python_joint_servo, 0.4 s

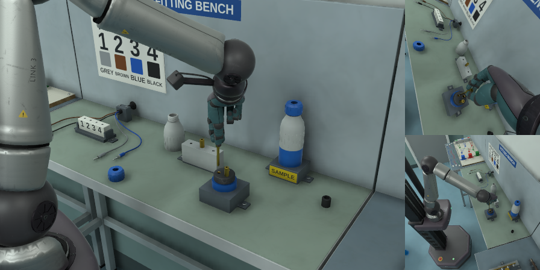R joints -27 18 -40 106 57 59 -99, 494 58 159, 0 0 -100, 53 85 0, 1, tips 16 38 124, 24 54 126, 6 53 126, -10 41 59, -21 40 53. Torso joints 590. Base. Camera -33 -617 604, 52 72 -45, 80 -60 -3
arm.servo_j([-0.467, 0.317, -0.702, 1.851, 0.987, 1.037, -1.734])
arm.gripper.move(0.001)
arm.move_thumb(0.016, 0.038, 0.124)
arm.move_index(0.024, 0.054, 0.126)
arm.move_middle(0.006, 0.053, 0.126)
arm.move_ring(-0.010, 0.041, 0.059)
arm.move_little(-0.021, 0.040, 0.053)
torso.move(0.590)
base.move(0.000, 0.000, 0.000)

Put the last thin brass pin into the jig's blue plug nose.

arm.servo_j([-0.460, 0.331, -0.695, 1.857, 1.002, 1.029, -1.752])
arm.gripper.move(0.000)
arm.move_thumb(0.016, 0.044, 0.123)
arm.move_index(0.023, 0.051, 0.125)
arm.move_middle(0.006, 0.050, 0.124)
